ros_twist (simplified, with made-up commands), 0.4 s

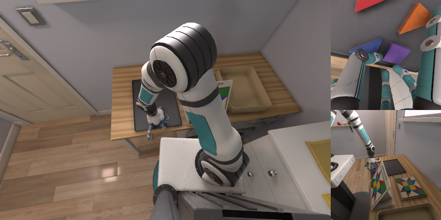R 309 231 31, -7 -27 -96, -26 -92 28, 34, tips 0 -25 146, 111 -36 131, 14 20 146, -15 20 147, -113 -37 129. Base. Camera 5 191 818, 46 2 -89, 4 -100 0

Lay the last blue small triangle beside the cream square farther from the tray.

twist: {linear: {x: 0.005, y: 0.026, z: -0.005}, angular: {x: 0.00, y: 0.00, z: 0.00}}
gripper: {position: 0.034}
thumb: {thumb_x: 0.000, thumb_y: 0.000, thumb_z: 0.000}
index: {index_x: 0.000, index_y: 0.000, index_z: 0.000}
middle: {middle_x: 0.000, middle_y: 0.000, middle_z: 0.000}
ring: {ring_x: 0.000, ring_y: 0.000, ring_z: 0.000}
little: {little_x: 0.000, little_y: 0.000, little_z: 0.000}
cmd_vel: {linear: {x: 0.000, y: 0.000}, angular: {z: 0.000}}
